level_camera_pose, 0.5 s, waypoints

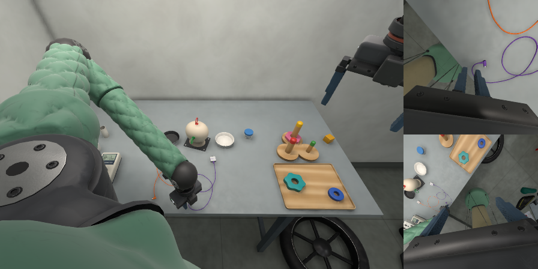R 305 240 291, 0 100 0, 76 0 -65, 110. L -57 734 324, 0 100 0, 75 0 66, 18. Camera 777, 0 73 69, 100 0 0
R576560323500600500576500435110 L486683331500600500575500566018

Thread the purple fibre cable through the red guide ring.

L487691331500600500573500568018
